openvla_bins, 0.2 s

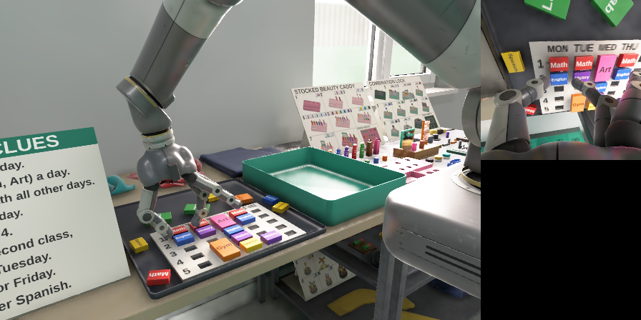R -125 134 704, 17 92 35, 87 -31 40, 41, tips 0 -33 176, 30 122 159, 0 31 178, -30 121 160. Base. Camera 387, -3 -96 -29

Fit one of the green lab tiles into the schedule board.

130 115 154 124 81 118 68 128 128 128 128 129 127 128 128 128 128 129 127 128 128 128
